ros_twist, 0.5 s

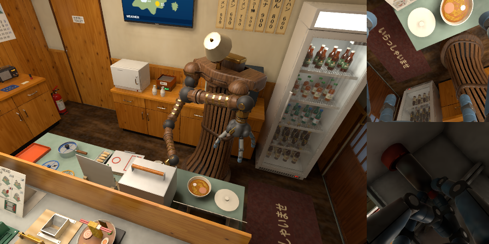R 873 69 102, 86 -30 -42, 37 -20 91, 0, tips 0 34 122, 17 4 183, 0 27 180, -17 4 183. L 484 521 543, -1 0 -100, 77 -64 0, 195, tips 0 110 179, 110 0 179, 0 -110 179, -110 0 179. Base. Camera 1279 912 1319, -56 -58 -60, -74 68 3

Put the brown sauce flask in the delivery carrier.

right_twist: {linear: {x: 0.000, y: 0.000, z: -0.006}, angular: {x: 0.00, y: 0.00, z: 0.00}}
right_gripper: {position: 0.000}
right_thumb: {thumb_x: 0.000, thumb_y: 0.000, thumb_z: -0.002}
right_index: {index_x: 0.000, index_y: -0.002, index_z: 0.000}
right_middle: {middle_x: 0.000, middle_y: -0.022, middle_z: -0.007}
right_ring: {ring_x: 0.000, ring_y: -0.003, ring_z: 0.000}
left_twist: {linear: {x: 0.001, y: 0.000, z: 0.000}, angular: {x: 0.00, y: 0.00, z: 0.00}}
left_gripper: {position: 0.195}
left_thumb: {thumb_x: 0.000, thumb_y: 0.000, thumb_z: 0.000}
left_index: {index_x: 0.000, index_y: 0.000, index_z: 0.000}
left_middle: {middle_x: 0.000, middle_y: 0.000, middle_z: 0.000}
left_ring: {ring_x: 0.000, ring_y: 0.000, ring_z: 0.000}
cmd_vel: {linear: {x: 0.000, y: 0.000}, angular: {z: 0.000}}
